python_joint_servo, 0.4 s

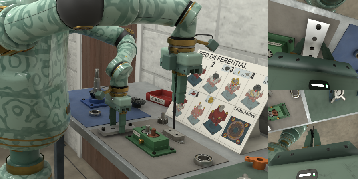R joints 121 48 -113 101 136 -100 46, 479 -259 249, 0 1 -100, 54 -84 0, 5. L joints 74 35 -103 125 90 -96 -23, 303 111 20, -1 -1 -100, -53 84 0, 56. Torso joints 370. Base. Camera 390 -1222 540, -2 96 -27, 100 3 3
right.servo_j([2.106, 0.838, -1.977, 1.755, 2.382, -1.741, 0.808])
right.gripper.move(0.005)
left.servo_j([1.291, 0.602, -1.805, 2.185, 1.569, -1.672, -0.409])
left.gripper.move(0.056)
torso.move(0.370)
base.move(0.000, 0.000, 0.000)

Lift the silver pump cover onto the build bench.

right.gripper.move(0.000)
left.servo_j([1.273, 0.604, -1.807, 2.175, 1.541, -1.657, -0.420])
left.gripper.move(0.045)
